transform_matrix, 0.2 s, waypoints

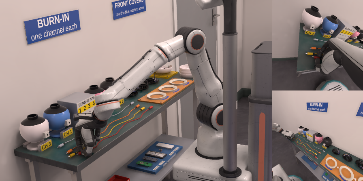R 468 405 796, 10 16 -98, 86 -52 0, 0, tips 25 58 153, 25 87 155, 9 62 103, -14 57 92, -30 56 83. Base. Camera -493 1557 1537, 49 -82 -31, -87 -49 -7
matrix: 0.509 0.855 0.096 0.468 0.839 -0.518 0.164 0.405 0.190 -0.003 -0.982 0.796; gripper: 0.000; thumb: 0.025 0.058 0.153; index: 0.025 0.087 0.155; middle: 0.009 0.062 0.103; ring: -0.014 0.057 0.092; little: -0.030 0.056 0.083
base: 0.000 0.000 0.000

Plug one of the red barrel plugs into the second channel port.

matrix: 0.513 0.853 0.098 0.468 0.836 -0.522 0.168 0.405 0.194 -0.005 -0.981 0.805; thumb: 0.026 0.067 0.148; index: 0.027 0.077 0.151; middle: 0.009 0.061 0.099; ring: -0.014 0.057 0.088; little: -0.029 0.057 0.079
